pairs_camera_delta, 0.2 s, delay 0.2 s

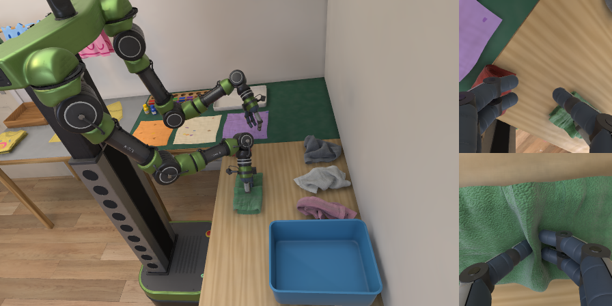R 88 160 1369, 17 72 68, 8 -69 72, 7, tips 0 -11 144, 12 12 146, -12 13 145. L 127 -131 1470, 25 81 53, 45 39 -80, 40, tips 0 29 145, 12 -28 146, -12 -28 147. Base. Camera 1062, -17 -73 -66

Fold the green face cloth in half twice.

R: position x=-7 y=-21 z=-23 rotation rx=+0.9 ry=-3.4 rz=-5.2 grip=-7 thumb thumb_x=+0 thumb_y=+5 thumb_z=-1 index index_x=+0 index_y=-5 index_z=-1 middle middle_x=+0 middle_y=-5 middle_z=-1 | L: position x=+0 y=+0 z=+0 grip=+1 thumb thumb_x=+0 thumb_y=+0 thumb_z=+0 index index_x=+0 index_y=-1 index_z=+0 middle middle_x=+0 middle_y=-1 middle_z=+0 | base forward=+0 left=+0 turn_left=+0.0
